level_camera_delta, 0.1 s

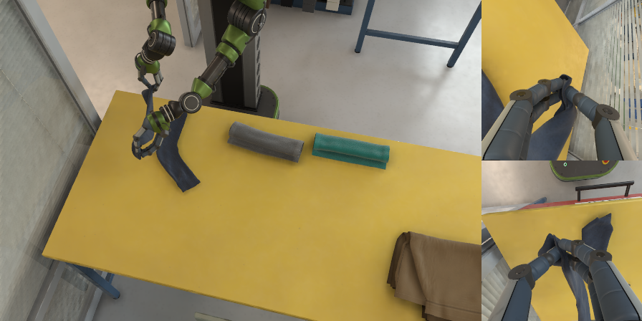R -385 1405 1081, -3 99 -14, 97 0 -24, 0, tips 0 -7 146, 12 4 147, -12 5 148. L -384 1369 780, -53 62 -58, -74 -67 -4, 1, tips 0 11 147, 12 -6 147, -12 -7 147. Base. Camera 2328, -3 88 47, 100 3 0

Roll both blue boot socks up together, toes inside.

R500522500500500500501t500519490i500486493m500483492 L500522500500500500499t500491496i500506497m500506497 B500500500
